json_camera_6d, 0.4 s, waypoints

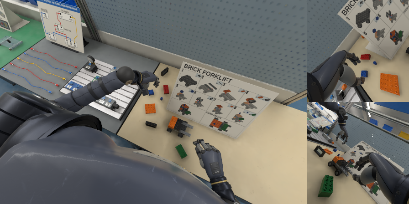R 200 205 556, -11 -23 97, -13 -96 -24, 16, tips 15 31 124, 24 63 125, 6 63 126, -9 40 66, -21 39 60. L -13 -79 687, 6 42 91, -76 60 -23, 48, tips 15 -15 124, 24 -78 126, 7 -79 125, -10 -40 66, -22 -39 59. Base. Head 25 62. Camera 1492, 0 -47 -88
{"right": {"position": [0.200, 0.205, 0.556], "rotation": [-0.985, 0.154, -0.075, -0.132, -0.961, -0.242], "gripper": 0.016, "thumb": [0.015, 0.031, 0.124], "index": [0.024, 0.063, 0.125], "middle": [0.006, 0.063, 0.126], "ring": [-0.009, 0.040, 0.066], "little": [-0.021, 0.039, 0.060]}, "left": {"position": [-0.013, -0.079, 0.687], "rotation": [0.645, 0.678, -0.352, -0.762, 0.604, -0.233], "gripper": 0.048, "thumb": [0.015, -0.015, 0.124], "index": [0.024, -0.078, 0.126], "middle": [0.007, -0.079, 0.125], "ring": [-0.010, -0.040, 0.066], "little": [-0.022, -0.039, 0.059]}, "base": [0.000, 0.000, 0.000], "head": [0.436, 1.083]}

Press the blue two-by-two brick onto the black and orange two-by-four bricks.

{"right": {"position": [0.200, 0.205, 0.556], "rotation": [-0.985, 0.154, -0.075, -0.132, -0.961, -0.242], "gripper": 0.017, "thumb": [0.015, 0.031, 0.125], "index": [0.024, 0.062, 0.125], "middle": [0.006, 0.063, 0.126], "ring": [-0.009, 0.040, 0.066], "little": [-0.021, 0.039, 0.060]}, "left": {"position": [-0.020, -0.086, 0.761], "rotation": [0.233, 0.860, -0.454, -0.972, 0.208, -0.106], "gripper": 0.048, "thumb": [0.015, -0.015, 0.124], "index": [0.024, -0.078, 0.126], "middle": [0.007, -0.079, 0.125], "ring": [-0.010, -0.040, 0.066], "little": [-0.021, -0.039, 0.059]}, "base": [0.000, 0.000, 0.000], "head": [0.434, 1.082]}
